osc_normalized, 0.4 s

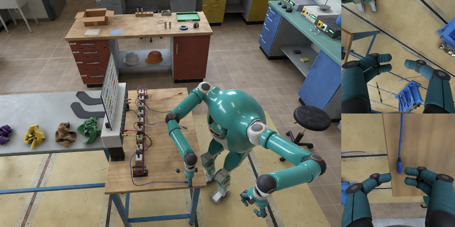R 464 118 36, 1 0 -100, -50 -87 -1, 24, tips 0 -22 129, 12 20 131, -12 20 131. L 394 488 270, 0 0 -100, 2 100 0, 24, tips 0 21 129, 12 -20 130, -12 -20 130. Base. Camera 928 621 1300, -39 -59 -70, -83 56 -1

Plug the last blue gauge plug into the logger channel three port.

[0.024, -0.035, -0.224, 0.010, -0.005, -0.023, 0.61, 0.000, 0.000, 0.000, 0.000, 0.000, 0.000, 0.000, 0.000, 0.000, 0.000, 0.000, 0.000, 0.000, 0.000, 0.000, 0.62, 0.000, 0.000, 0.000, 0.000, 0.000, 0.000, 0.000, 0.000, 0.000, 0.000, 0.000, 0.000]
